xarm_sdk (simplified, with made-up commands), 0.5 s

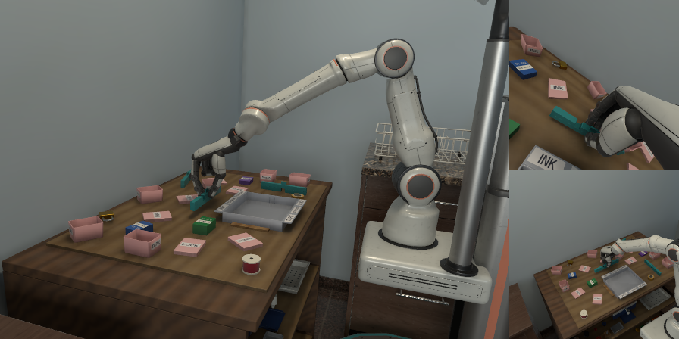R 682 97 65, 7 0 -100, 100 -3 7, 8, tips 21 50 176, 35 79 178, 9 81 178, -14 57 87, -30 57 78. Base. Camera 154 1229 459, 30 -92 -25, -95 -32 4
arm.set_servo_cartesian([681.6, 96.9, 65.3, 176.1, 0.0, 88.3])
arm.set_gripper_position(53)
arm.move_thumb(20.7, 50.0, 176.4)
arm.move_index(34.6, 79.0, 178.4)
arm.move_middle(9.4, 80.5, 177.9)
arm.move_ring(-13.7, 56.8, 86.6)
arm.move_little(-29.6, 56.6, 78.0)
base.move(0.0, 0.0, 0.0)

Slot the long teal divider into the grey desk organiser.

arm.set_servo_cartesian([584.8, 84.5, 103.0, 181.0, 1.2, 89.5])
arm.set_gripper_position(0)
arm.move_thumb(22.9, 69.3, 170.0)
arm.move_index(32.1, 68.3, 174.5)
arm.move_middle(8.7, 71.6, 174.0)
arm.move_ring(-14.6, 58.5, 80.3)
arm.move_little(-30.1, 58.4, 73.2)
